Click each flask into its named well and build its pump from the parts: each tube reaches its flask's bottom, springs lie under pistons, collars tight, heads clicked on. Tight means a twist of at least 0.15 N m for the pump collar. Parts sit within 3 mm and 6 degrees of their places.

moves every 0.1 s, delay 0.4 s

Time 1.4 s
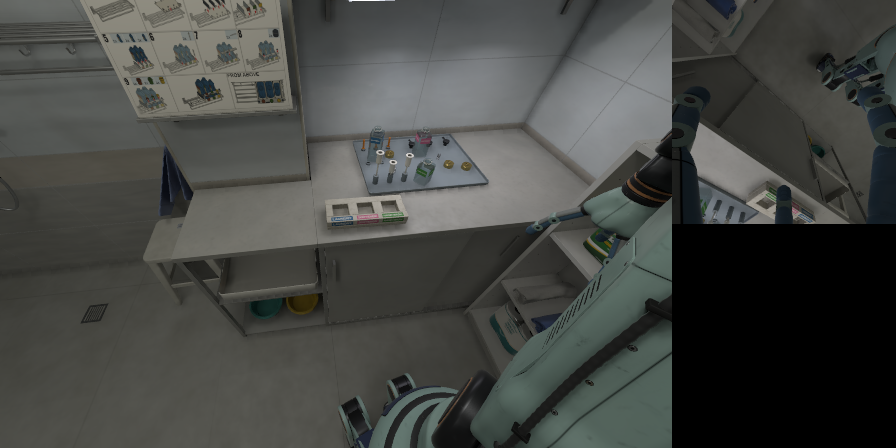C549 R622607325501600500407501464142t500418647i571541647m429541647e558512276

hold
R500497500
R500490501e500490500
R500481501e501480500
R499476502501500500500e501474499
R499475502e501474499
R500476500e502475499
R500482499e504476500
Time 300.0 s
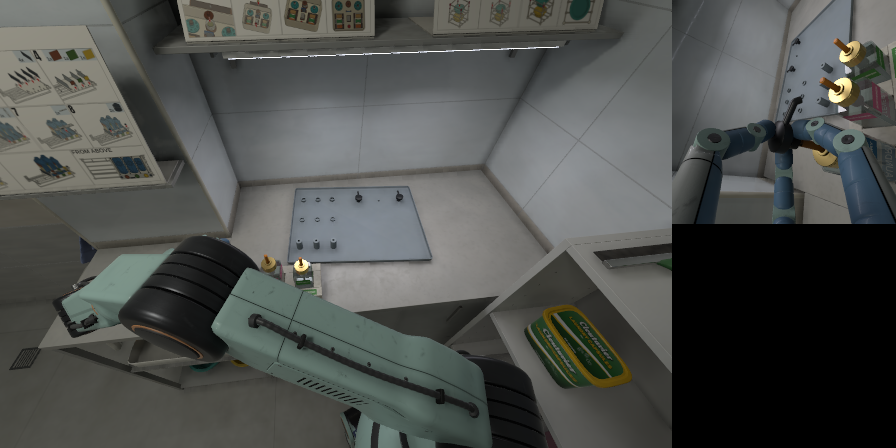C549 R428628340563530571479595478017t500482646i514508646m486508647e461564279

R500502500
R500505500
R500506500500499500500
R500506500
R500506500
R500507500
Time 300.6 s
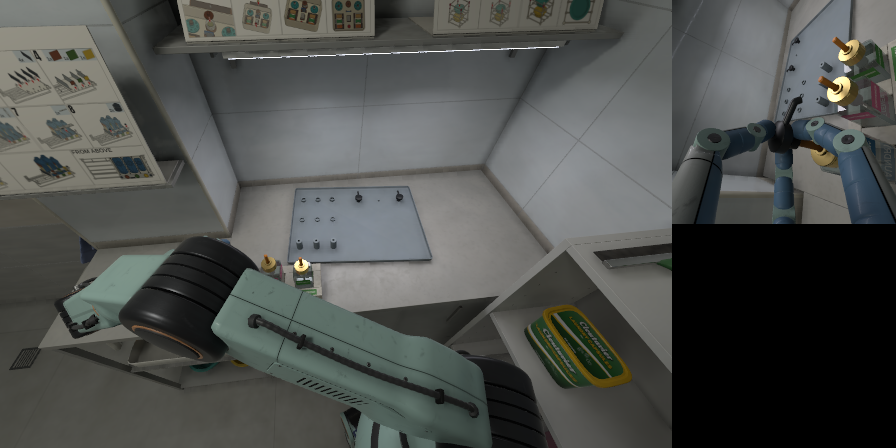C549 R428629340563530571479595478017t500482646i514508646m486508647e461564279

R500507501i489495495m512495494
R500507501
R500507500
R500506500
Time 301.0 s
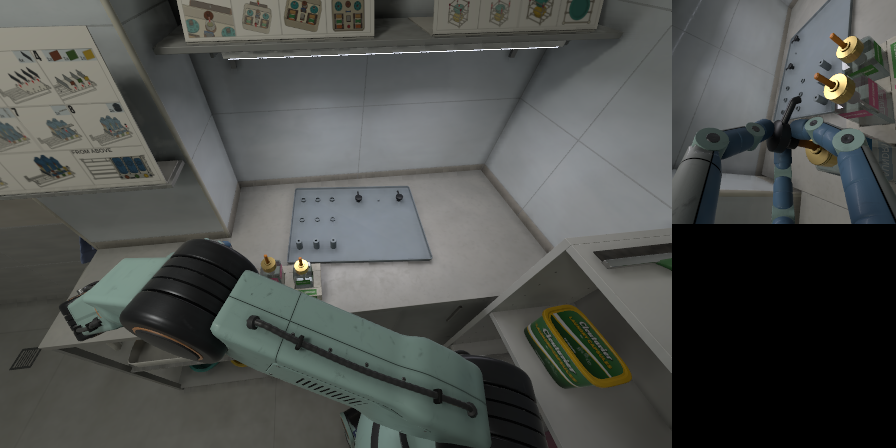C549 R428631340562530572479595478017t500481646i514506646m486506646e460565279

R499500500i489498496m511498496
hold
Rt500516492
Rt500515493i489496495m512496495
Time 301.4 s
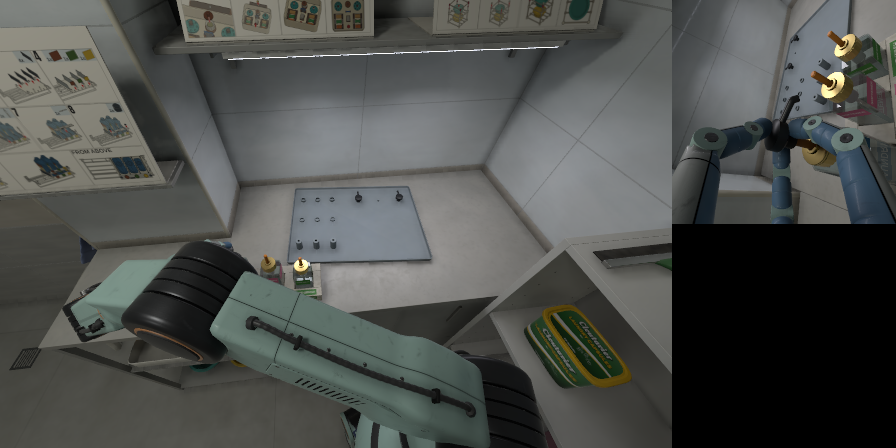C549 R428632340563530572479595478018t500479647i514504645m486505646e460566279

hold
hold
R500500500
hold
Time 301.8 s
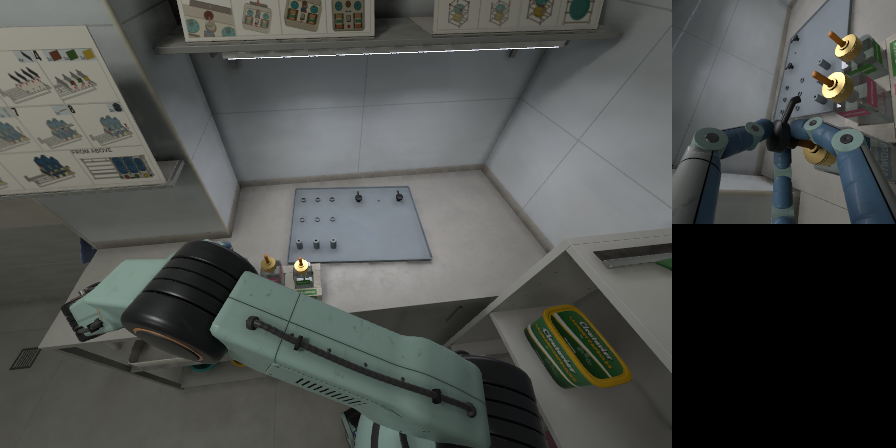C549 R428631340562530572479595478017t500481646i514506646m486506647e460566279

hold
Ri489494495m512494494
R500500500
hold
hold
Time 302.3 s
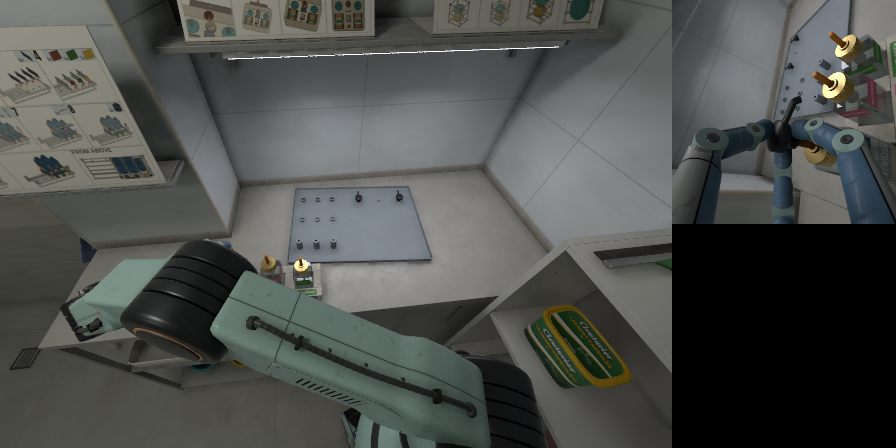C549 R428631340562530572479595478017t500481646i514507646m486507647e460566279

hold
R500500500
hold
hold
hold
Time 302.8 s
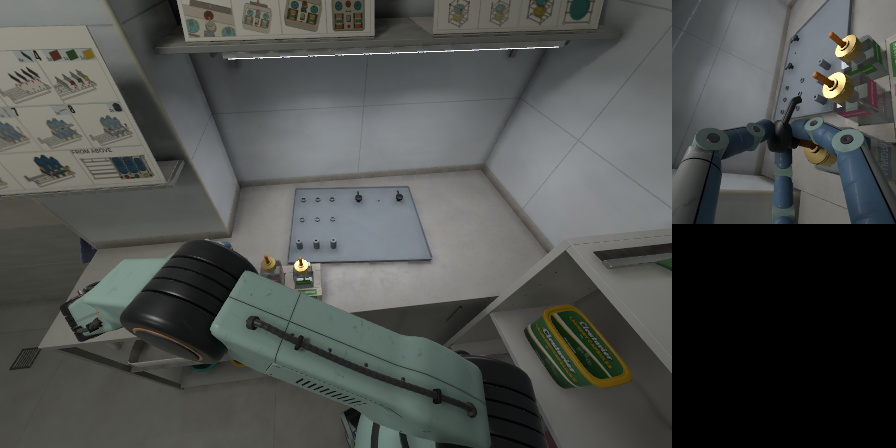C549 R428631340562530572479595478017t500482646i514507647m486507647e460565279

Rt500512495i490494495m510494495
Rt500505498i496497498m504498498
Rt500499500i501500500m499500500
Rt500497500i502501500m498501500
Rt500496500i504502500m496502500
Rt500491500i510506500m490507500
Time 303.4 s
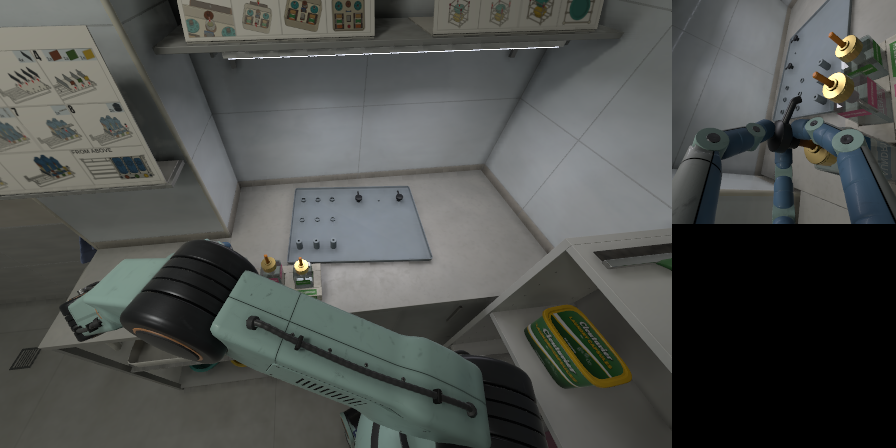C549 R428631340563530572479595478018t500481646i515507647m486508647e460565279

Ri508506500
Rt500497500i505504500m495504500
hold
Rm500500499
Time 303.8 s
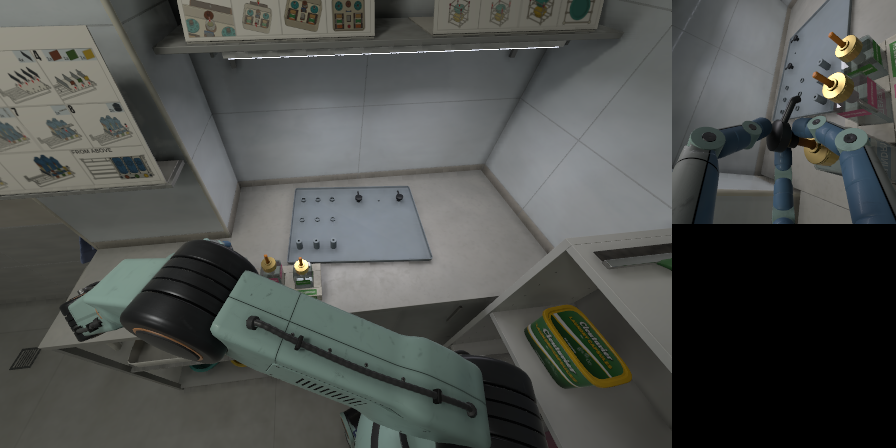C549 R428631340563530572479595478034t500473647i521511647m479512647e460565279

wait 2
R494499493t500497500i503502500m497502500
R488497486
R486495484500501501500
R488495486501501503500
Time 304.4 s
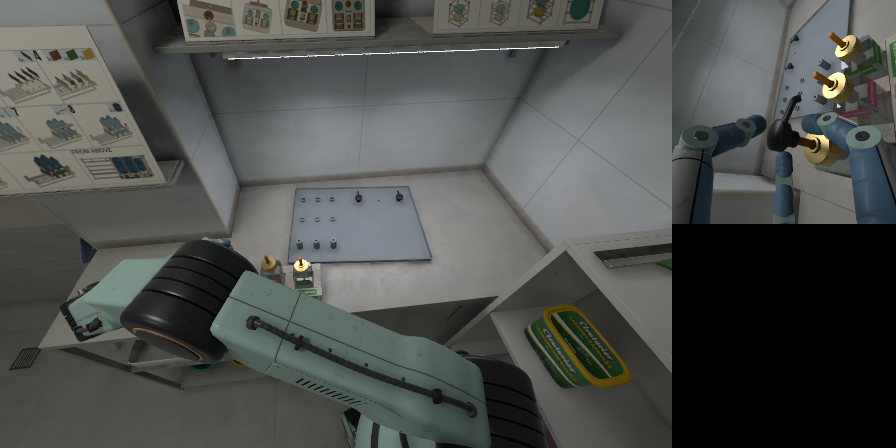C549 R428631340563530572479595478039t500472647i524514647m476514646e460565279

R492495490502503510500
R496494494502506517500
R499492498503510526500
R501491501504514533500
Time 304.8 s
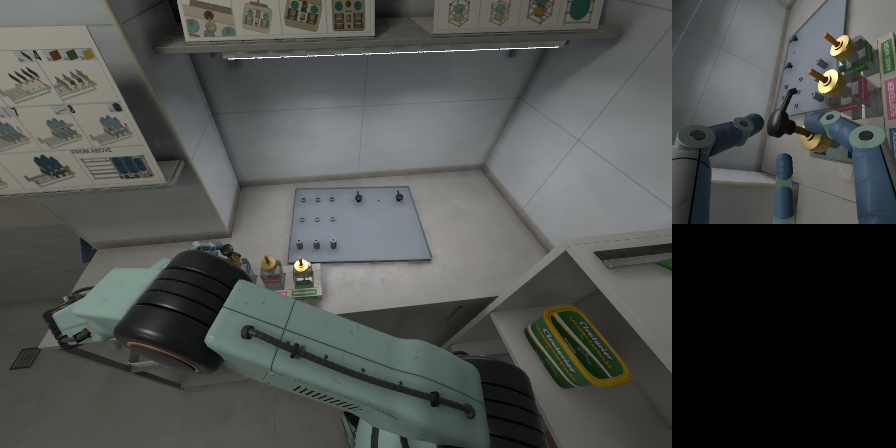C549 R423629334562531572477595479046t500469647i527515647m474516647e458568276

R503491503504518536500
R504491505503521537500
R505491506502524535500
R506492507500526534500
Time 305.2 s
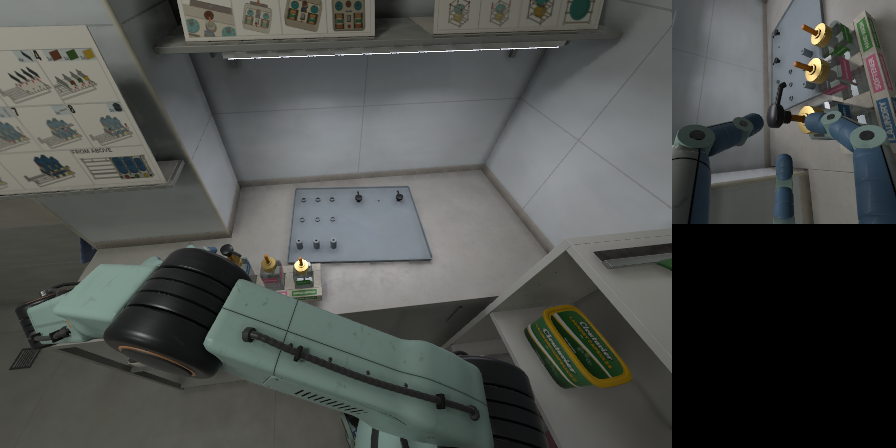C549 R421627332559547566448584487046t500469647i527516647m473516647e463558276

R506494507498529533500
R506494507497530531500
R506494508495532529500
R507494508493534526500
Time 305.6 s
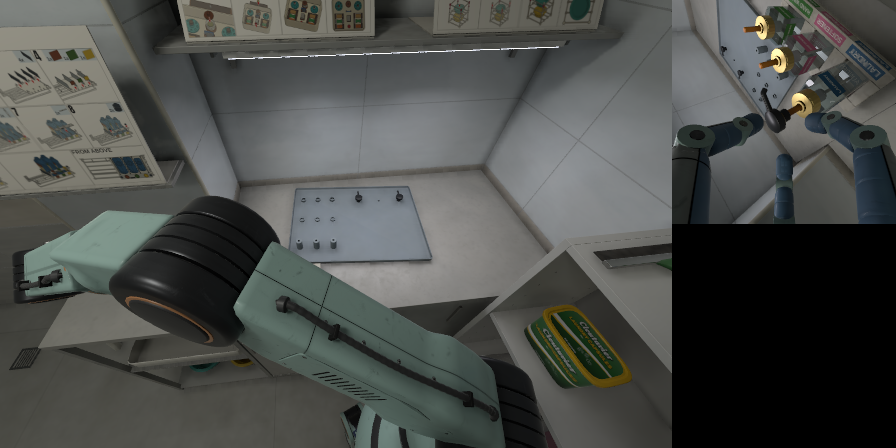C549 R423624334543575549410539520046t500469647i527516647m473516647e473544281

R507495508492535524500
R507496508490534522500
R506497508489532518500
R506498508490527514500
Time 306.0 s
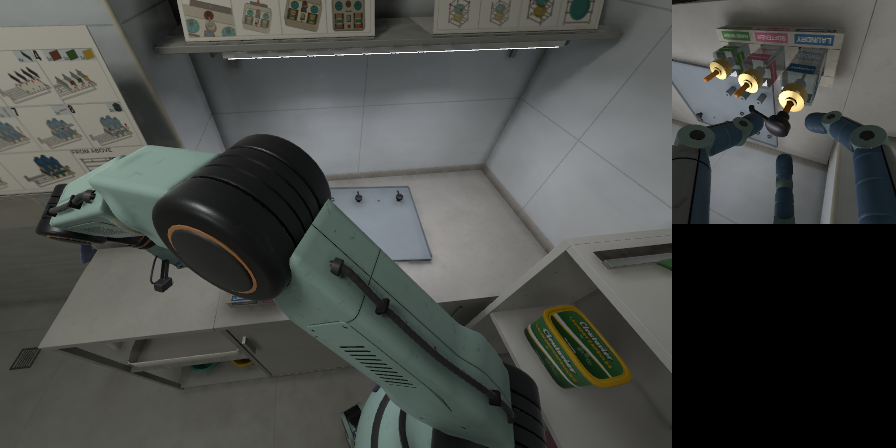C549 R425622337527591530418506556046t500469647i527516647m473516647e485535287

R505500507492519509500
R505502505494512505500
R503502503497506503500
R501501501499502501500
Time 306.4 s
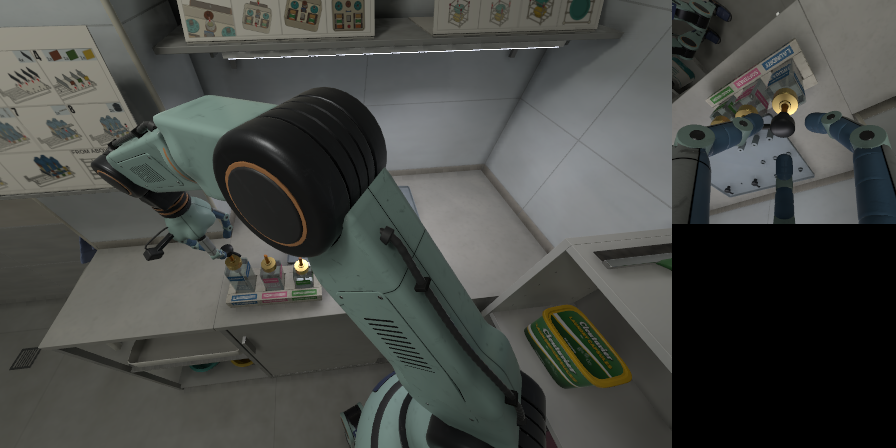C549 R427621339507599508455496589046t500469647i527516647m473516647e494530292

R500500500
hold
R500501500
R500508500500503500500
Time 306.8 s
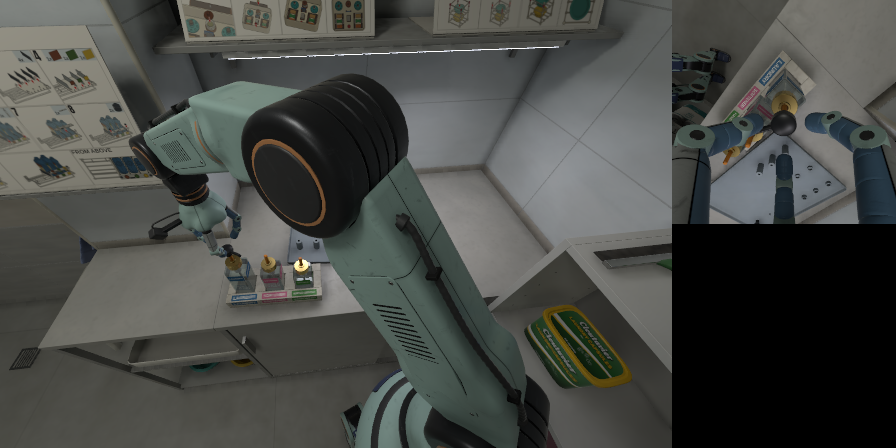C549 R429621341500600500471500596046t500469647i527516647m473516647e496530294

R500515501500507500500
R501517501500506500500
R501514500
hold
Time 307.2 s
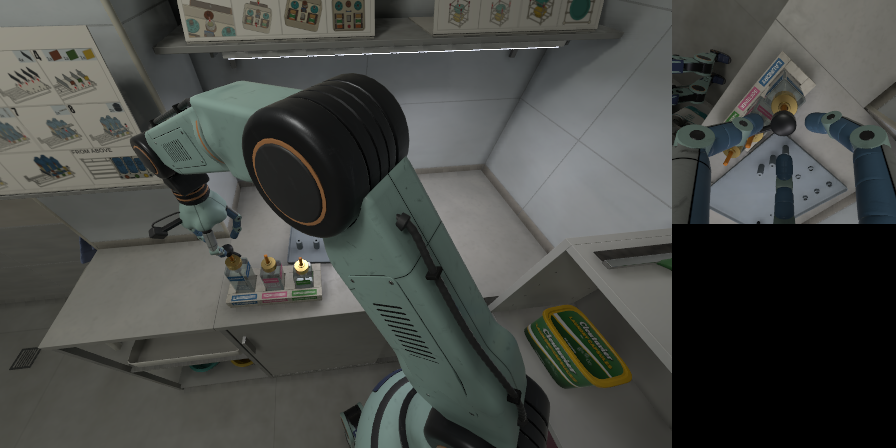C549 R429622341500600500471500596046t500469647i527516647m473516647e495530294

R500502500
hold
Rt500505500i495497500m504497500
hold
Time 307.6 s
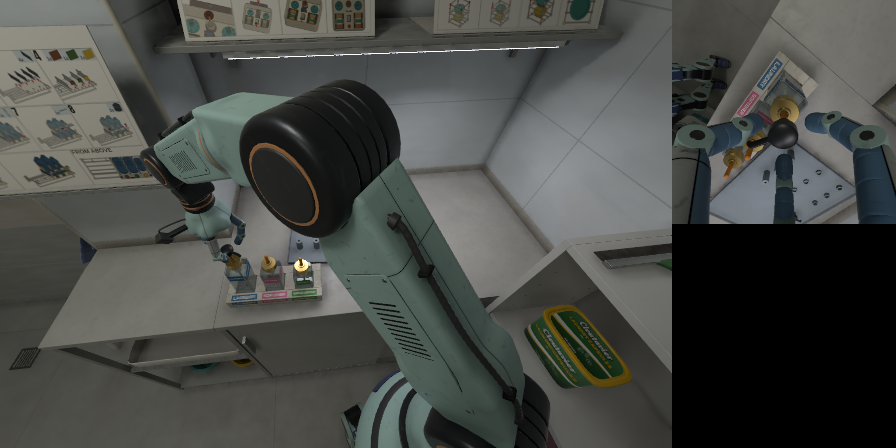C549 R429628341500600500478500597046t500469647i527516647m473516647e494532295

Rt500505500i495497500m504497500
Rt500505500i495497500m504498500
Rt500505500i495497500m504498500
Rt500505500i495497500m504498500
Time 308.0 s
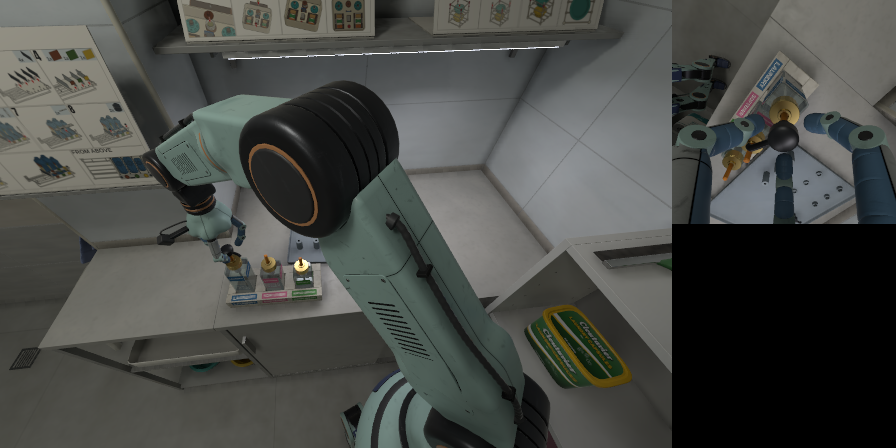C549 R429628341500600500477500597037t500474647i523513647m477513647e494532295

Rt500505500i495497500m504497500
Rt500501500i498499499m501499500
Rt500512494i483490490m516491491
Rt500524486i470482478m530483479
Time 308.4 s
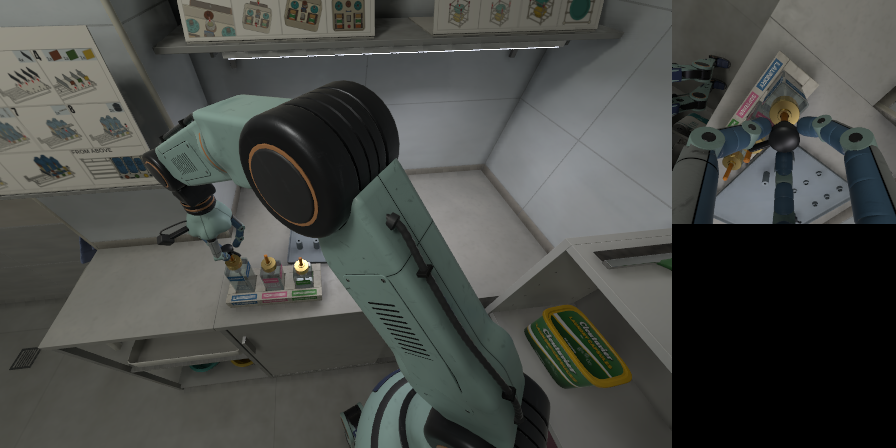C549 R429628341500600500477500597027t500479647i519511647m480511647e494532295

Rt500532479i462478467m538478468
Ri463479468m537479469
Rt500530481m537479470
Rt500529481
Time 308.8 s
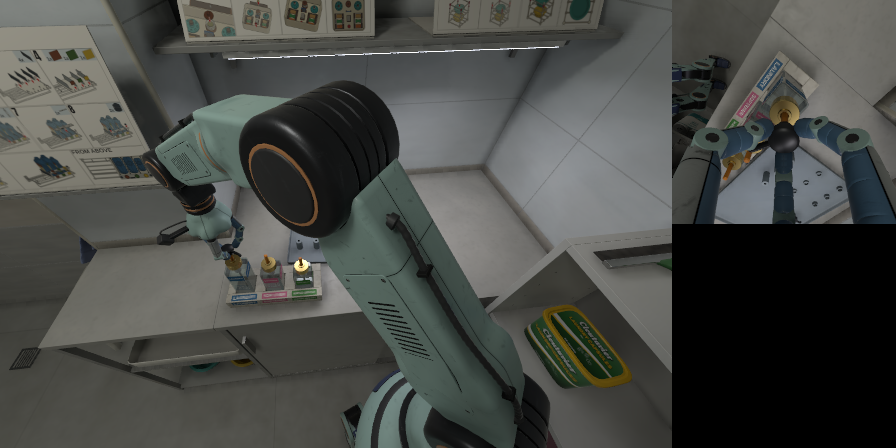C549 R429628341500600500477500597023t500481646i517509646m482510646e494532295

hold
hold
R499500500500508500500
R499500500501516500500
R500500500501524499500
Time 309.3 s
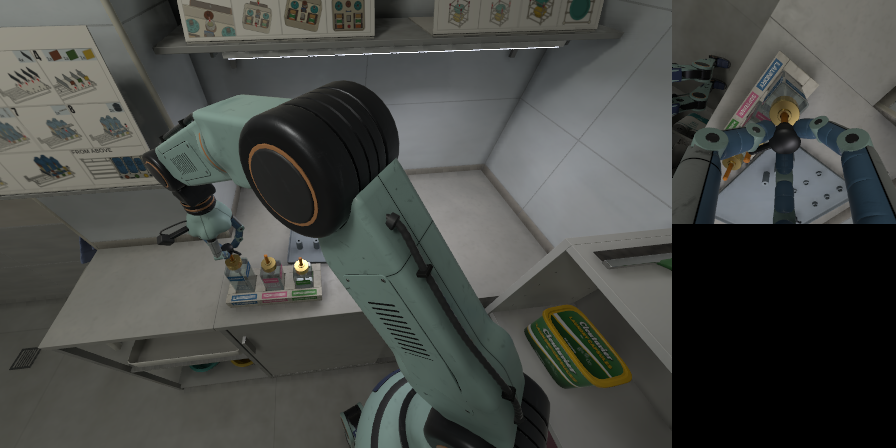C549 R429628341500600500477500597022t500482645i517509646m482511646e494532295

R500500500500530499500
R500500501500535500500
R500500501500538500500
R500500500500535500500
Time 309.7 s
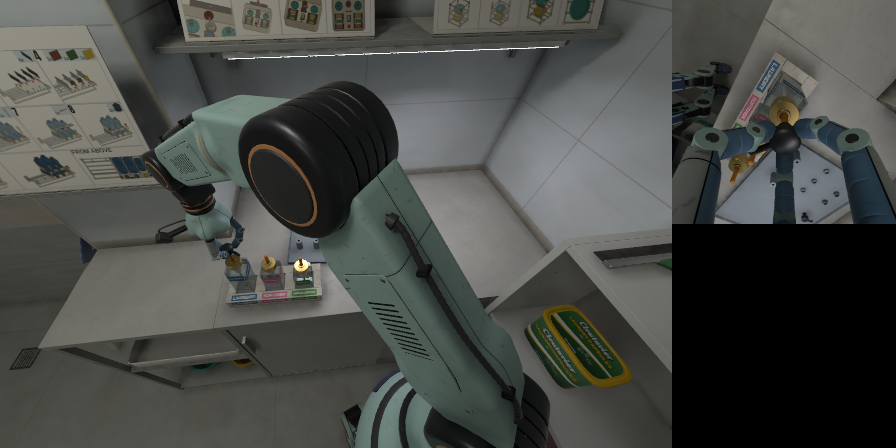C549 R429628341500600501499499600022t500482645i517509646m482511646e494532295

R499500500501531500500
R499500500501524500500
R500500500500516500500
R500500500500508500500
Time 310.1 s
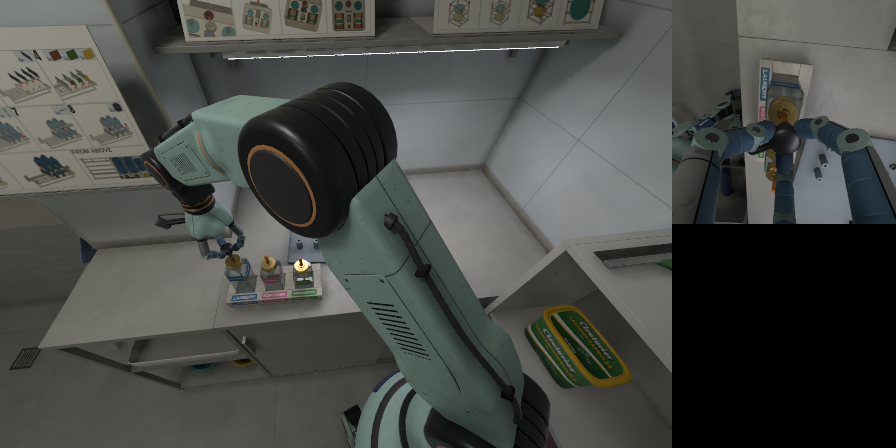C549 R429628341500600500551500586022t500482645i517509646m482511646e494532295

Rt500528482i462480468
R500500500
hold
hold
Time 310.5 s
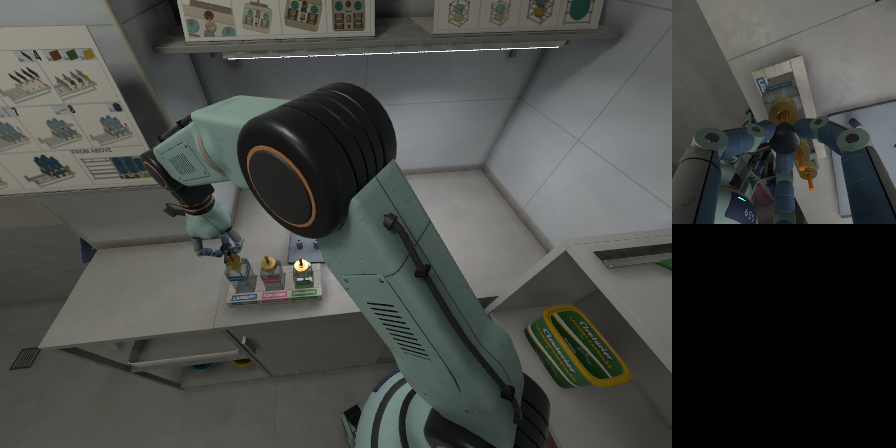C549 R429628342500600500571500570022t500482645i517509646m482511646e494532295

R500502500500501500500
R500505500500502499500
R499506500500502499500
R499507500500502499500
R499509500500502498500
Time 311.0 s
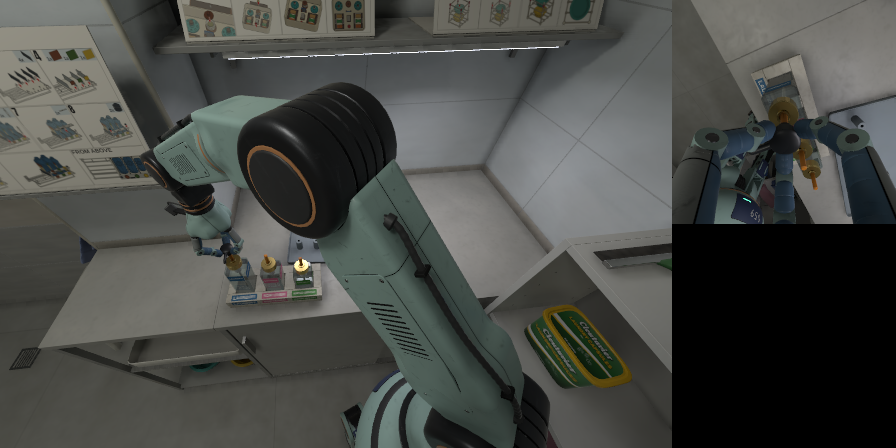C549 R429628342500600500572500569022t500482645i517510646m482511646e494532295

R499511500500502498500
R499500501500500500500
R500496501t500528482i463478469
hold
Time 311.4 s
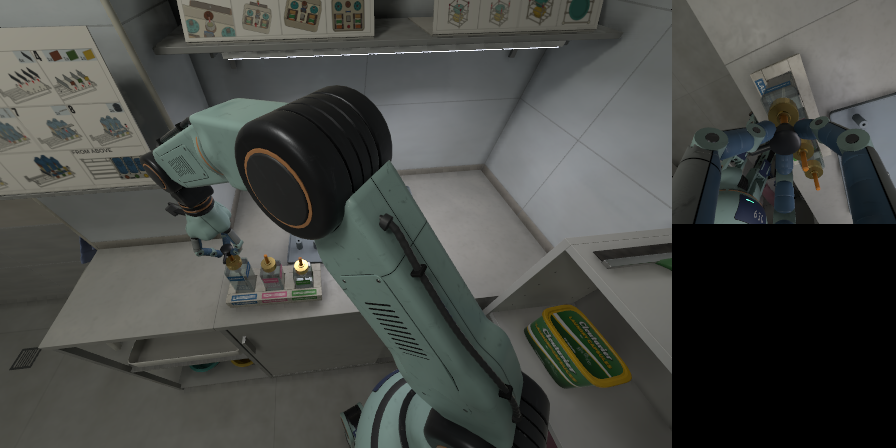C549 R428629342502600501574498567022t500483645i516510646m482511645e492533296

R500500500
R500500500
hold
hold
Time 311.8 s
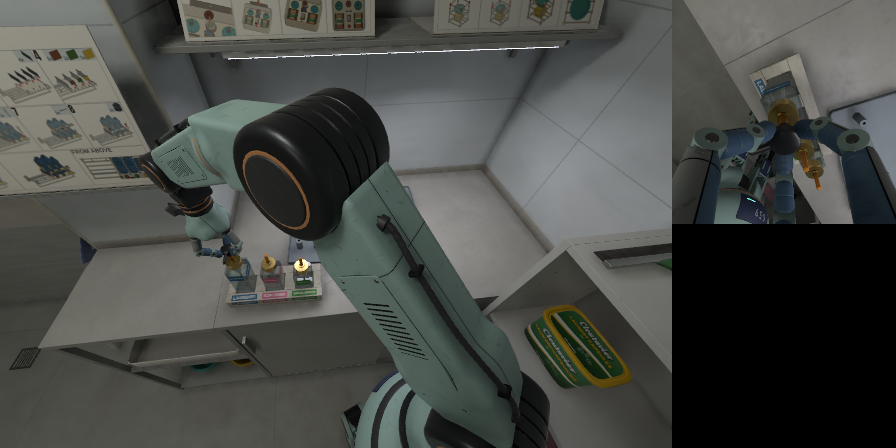C549 R428629342502600501574498567022t500483645i516510646m482511646e493533295

R501498500
R501496500
R500496500
hold
hold
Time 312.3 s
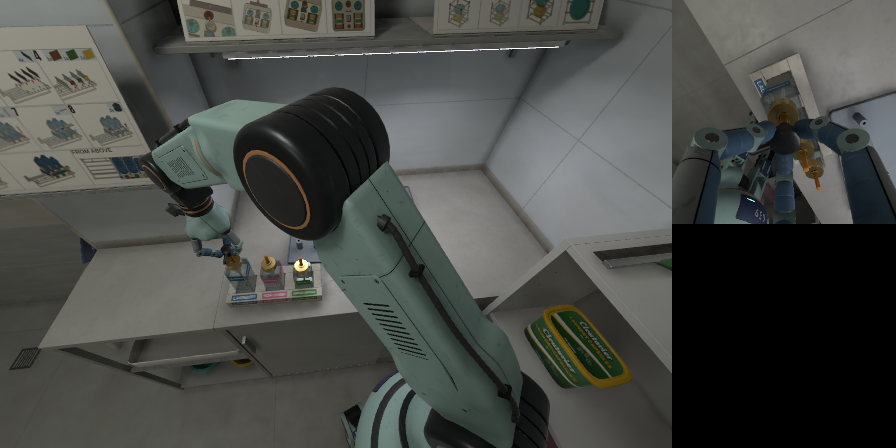C549 R428629342502600501574498567022t500483645i517510646m482511646e493533295

hold
hold
hold
R500497500
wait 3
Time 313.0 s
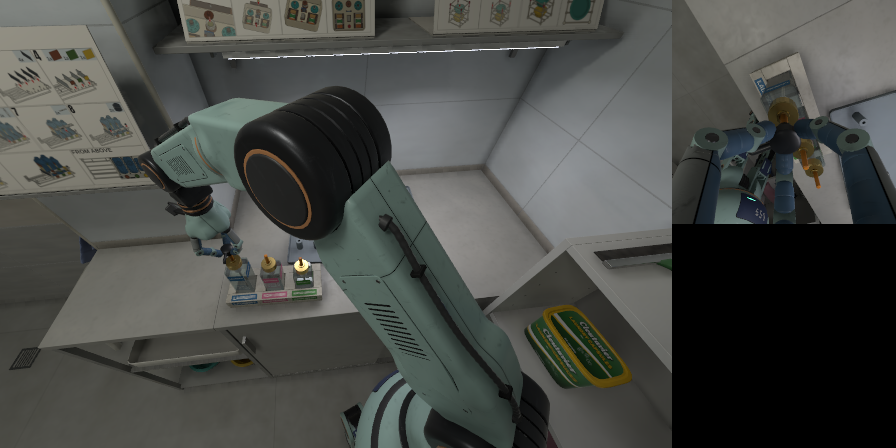C549 R428628341502600501574498567022t500483645i517510646m482511646e493533295

hold
R500497500
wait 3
R500497500
hold
hold
R501497500
R501496500i462479468m536478470
hold
R500497500
hold
hold
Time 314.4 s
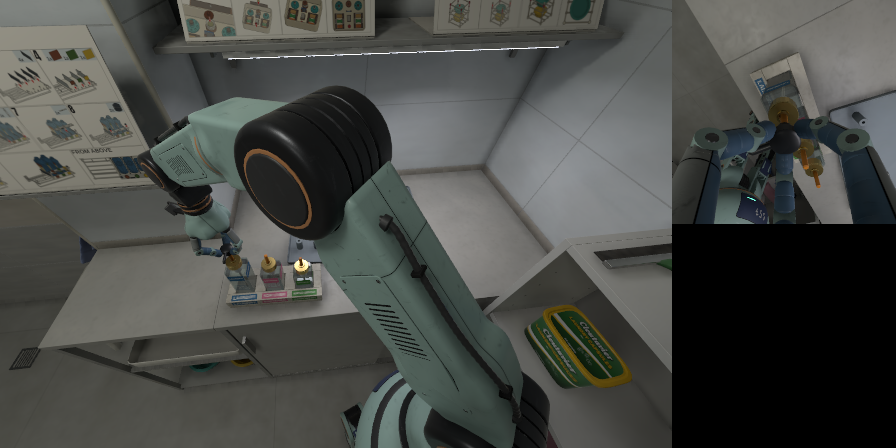C549 R429628341502600501574498567022t500483645i517510646m482511646e493533295

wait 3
R500497500
hold
hold
R500494500
R500492500
hold
hold
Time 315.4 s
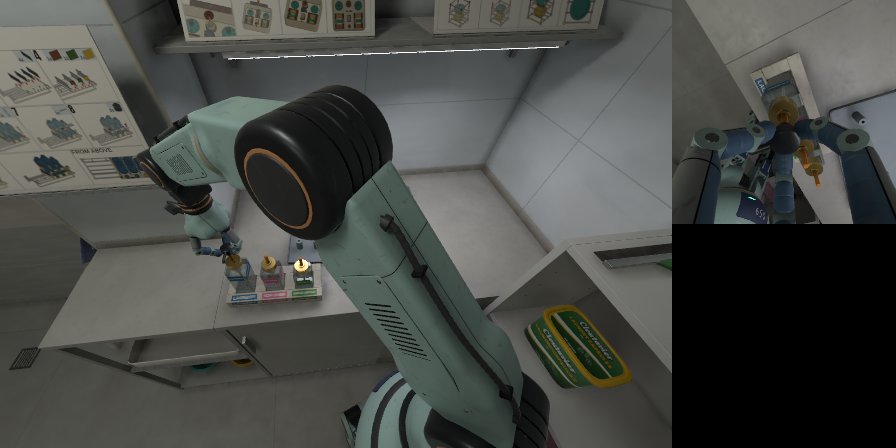C549 R428628341502600501574498567022t500483645i516510646m482511646e493533295

hold
hold
hold
R500500500500501499500
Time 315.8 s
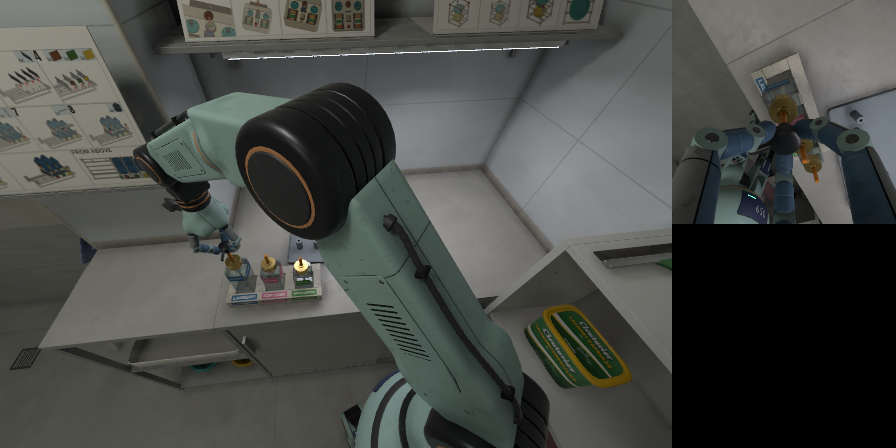C549 R428626342502600501574498567022t500483645i516510646m482511646e494532295

R499500500500503498500
R498500500500504498500
R498501499501503498500
R499502499501502499500
R500504500
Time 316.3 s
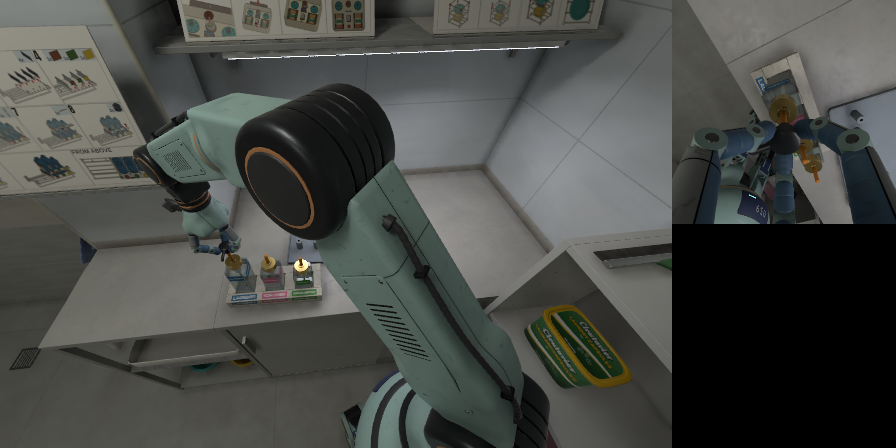C549 R428626342503600501575497566022t500483645i516510646m482511646e493533295

R500506500
R500506500
R500509500
R500511500
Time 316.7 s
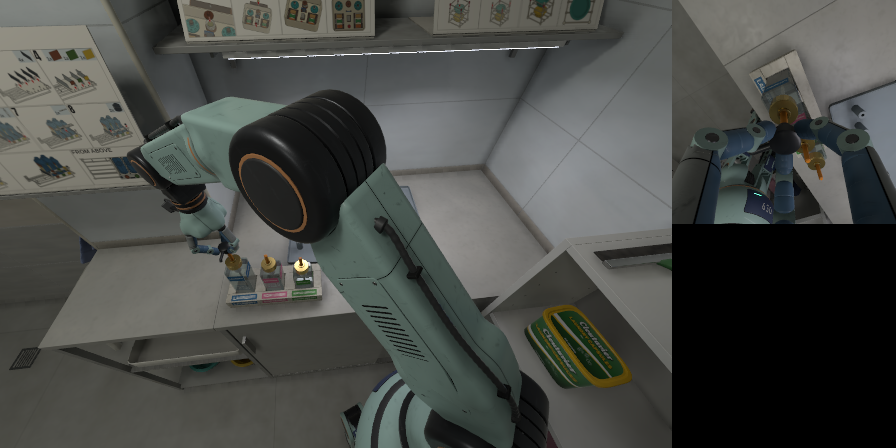C549 R428627341505600501578495563022t500483645i516510646m482511646e492534295

R499501501
hold
R500502500
R501501499
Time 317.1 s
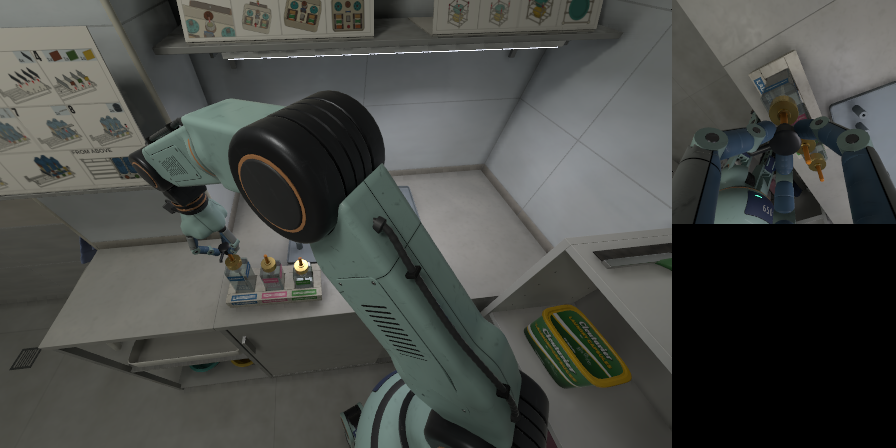C549 R427627342505600501578495563022t500483645i517510646m482511645e491534295

hold
hold
hold
R500496500
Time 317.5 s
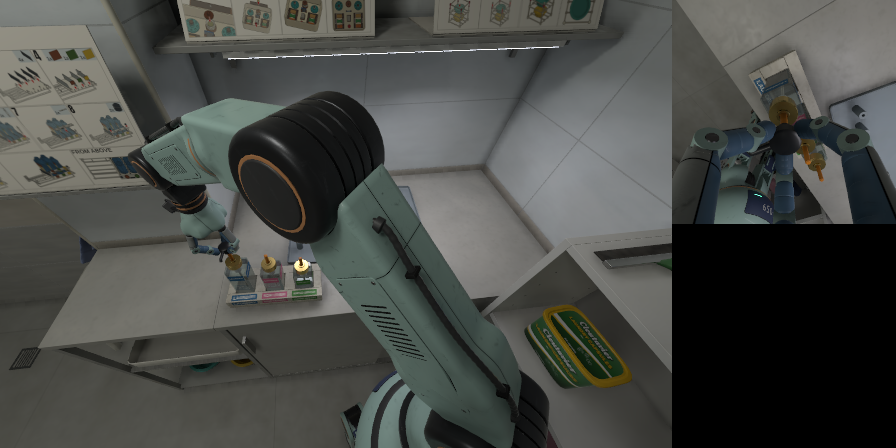C549 R428627341505600501578495563022t500483645i517510646m482511645e492534295

R500491500
R500488500
R500489500
R500494500
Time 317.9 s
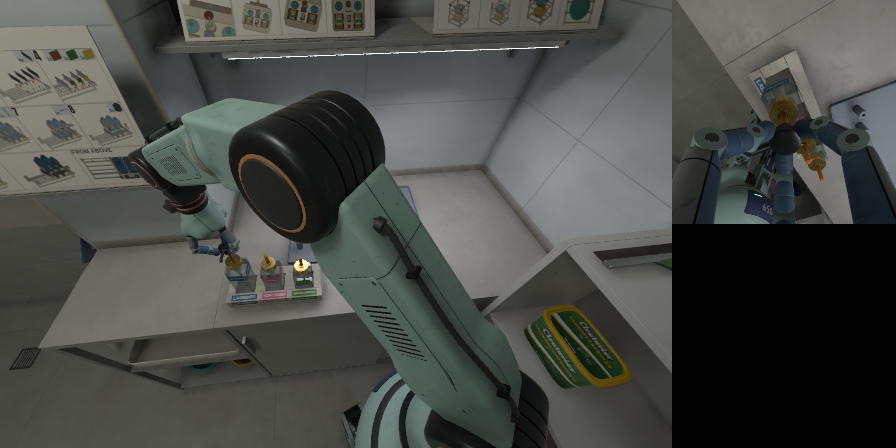C549 R428627341505600501578495563022t500483645i517510646m482511645e492533295

hold
hold
hold
R500502500
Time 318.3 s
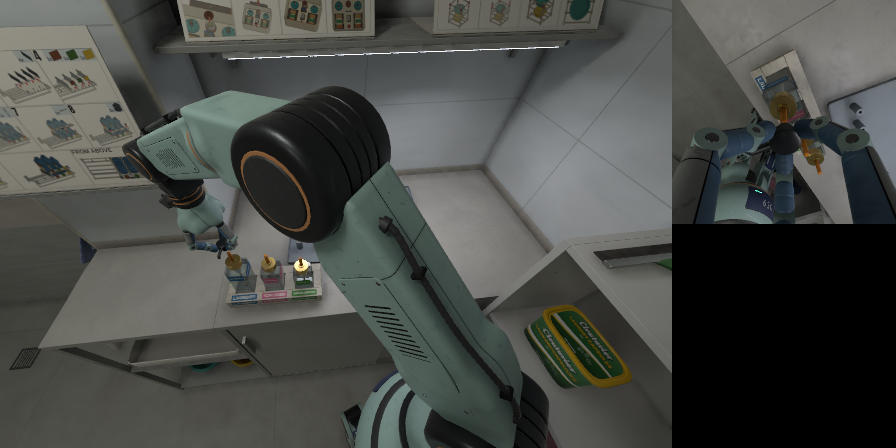C549 R428622341505600501578495563022t500483645i517510646m482511645e493532294

R500504500500500501500
R500506500
R501506500500500501500
R501506499
R501505500501500501500
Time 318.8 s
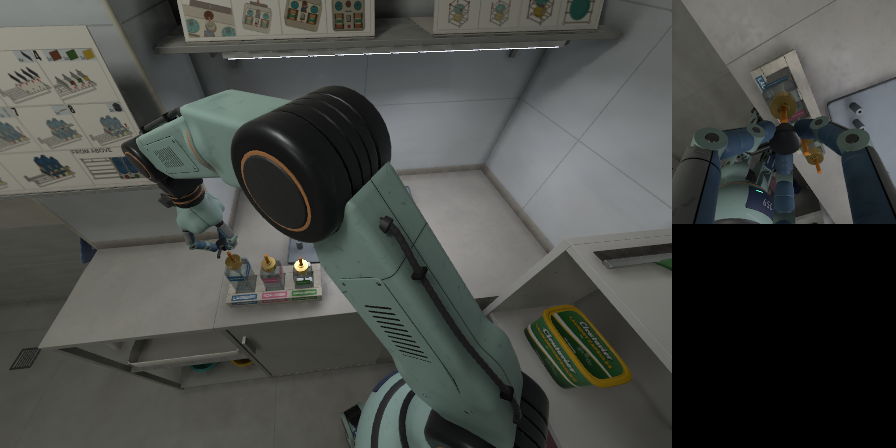C549 R428623341504600501578496563022t500483645i517510646m482511645e493532294

R500506500
R500506500
R500506500
R500505500
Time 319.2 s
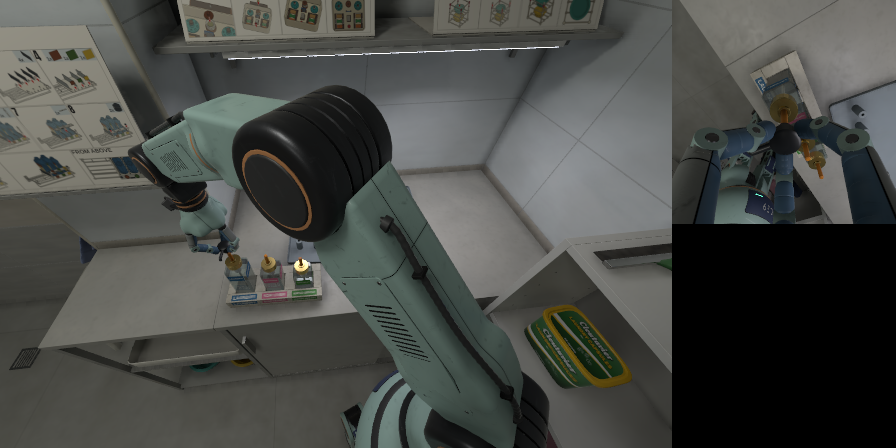C549 R428626341503600502578496563022t500483645i517510646m482511645e493532294

R500506500
R500507500
R500508500
R500509500
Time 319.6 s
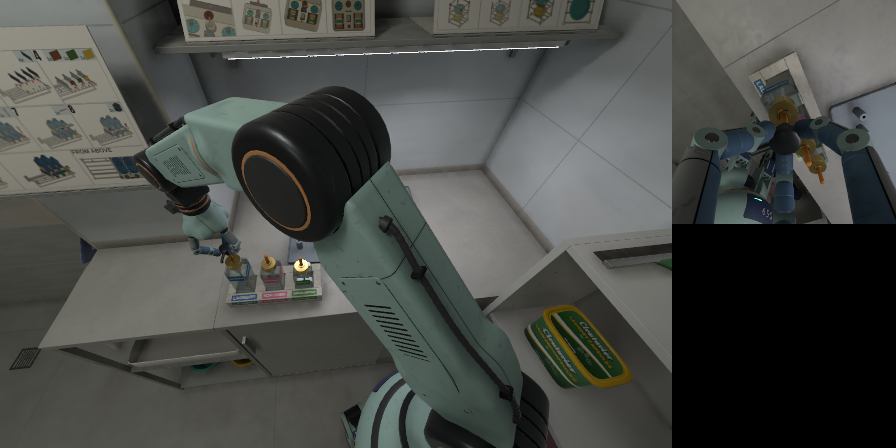C549 R428628341503600502578496563022t500483645i517510646m482511645e493533295

R501510500
R500512500
R500511500
R499500501500500500500
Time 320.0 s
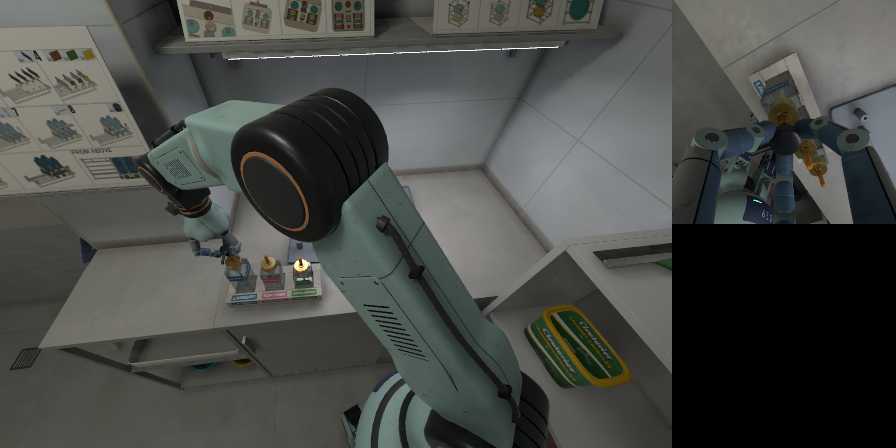C549 R428630341503600502578497563022t500483645i517510646m482511645e492533295

R499500501
hold
R500502500
R500502500
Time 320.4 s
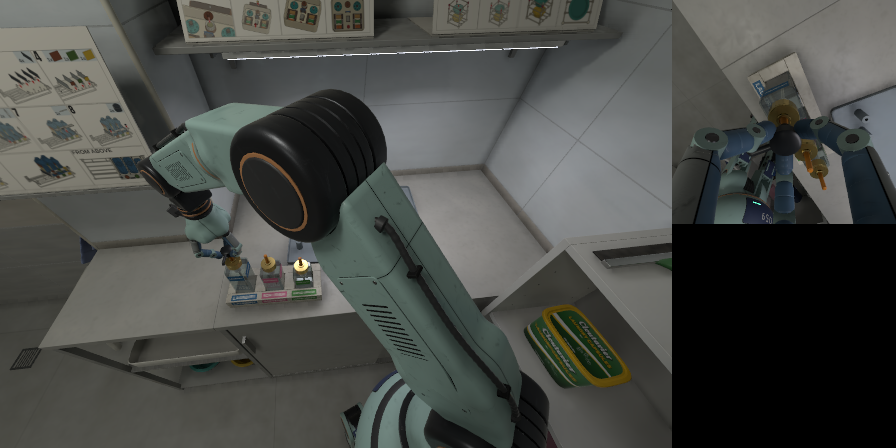C549 R428630341503600502578496563022t500483645i517510646m482511645e492533295

hold
hold
R500499500
R500496500
R500494500
